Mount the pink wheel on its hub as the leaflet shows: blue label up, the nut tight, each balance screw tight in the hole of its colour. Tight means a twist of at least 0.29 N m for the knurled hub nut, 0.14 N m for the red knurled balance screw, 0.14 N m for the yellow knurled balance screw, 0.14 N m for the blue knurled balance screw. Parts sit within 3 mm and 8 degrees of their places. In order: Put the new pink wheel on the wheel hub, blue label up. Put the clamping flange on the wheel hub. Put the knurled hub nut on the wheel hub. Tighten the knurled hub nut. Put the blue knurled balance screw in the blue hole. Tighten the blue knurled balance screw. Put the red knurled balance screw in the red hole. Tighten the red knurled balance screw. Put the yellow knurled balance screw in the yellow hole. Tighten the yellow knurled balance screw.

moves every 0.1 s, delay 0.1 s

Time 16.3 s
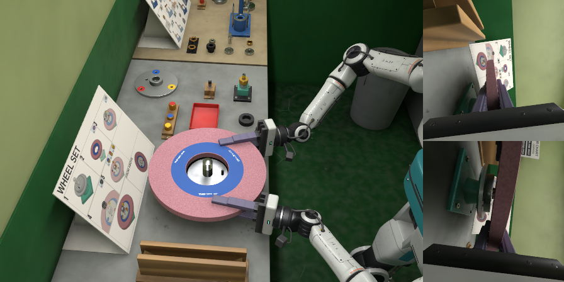C545 R506746489403500475500400500021e620701543 L501746435403500525500400500021e599727352

R502496502 L503496502
R501496500 L503496500
R501496499 L502496500
R501496500 L502496500
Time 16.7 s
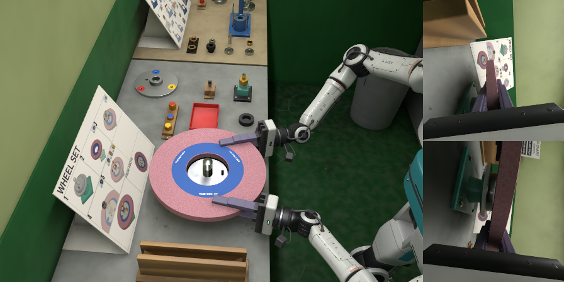C545 R507748490403499476501400500021e620702543 L502748436403499525501400500021e599728354

R501496500 L503496500
R501497499 L503498500
R501498500 L502499500
R501496500 L502496500
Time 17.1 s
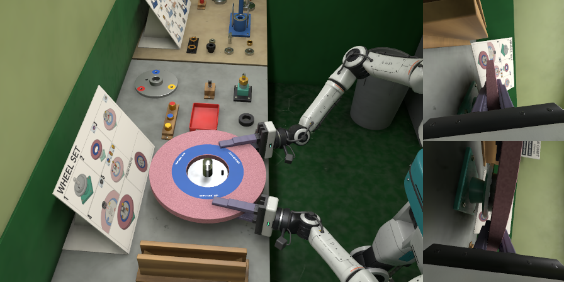C545 R507750490403499475501400500021e619703542 L502750436403499525501400500021e599728354

R501495500 L502495500
R501496500 L502496500
R501497500501500503500 L501496500501500503500
R501496500500500502500 L501495500500500502500
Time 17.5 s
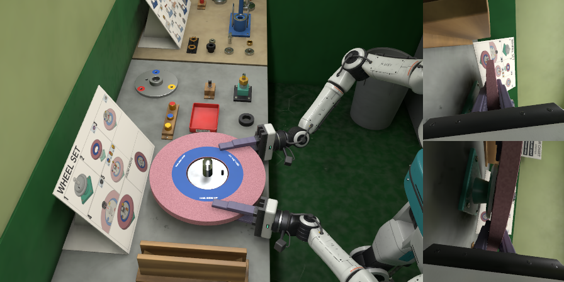C545 R507752490403499476501400500021e619704542 L501752436403499526501400500021e600729355

R501498500500500501500 L500496500500500501500
R501499500500501500500 L500497500
L500498501
hold
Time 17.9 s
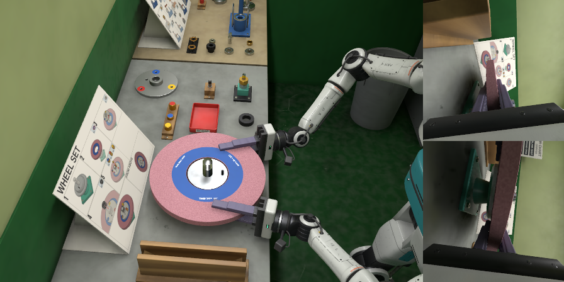C545 R507752490403500476500400500021e619704541 L501752436403500526500400500021e600729355

hold
R500499500500500500500 L500498500
R500500500500500500525 L499501500500500500525
hold
